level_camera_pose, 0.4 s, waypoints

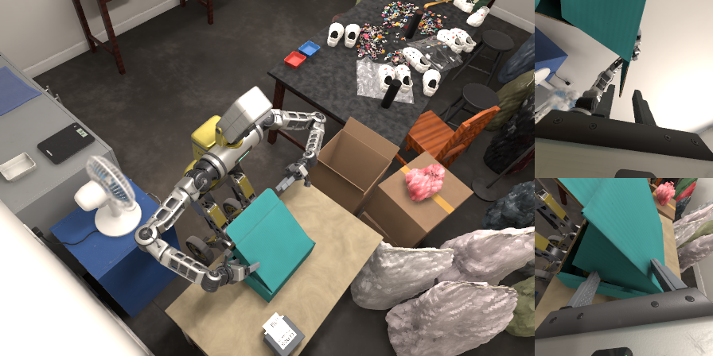R 46 1398 518, 60 59 55, 80 -52 -31, 90. L 177 1296 818, -64 0 -77, 43 -83 -36, 32. Base. Camera 1576, 8 83 55, 100 -9 0
R511850380560559555580448469090 L544824454436500423543417464032 B500500500

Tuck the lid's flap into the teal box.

R512850380560559555580448468090 L536824446436500424543418463026
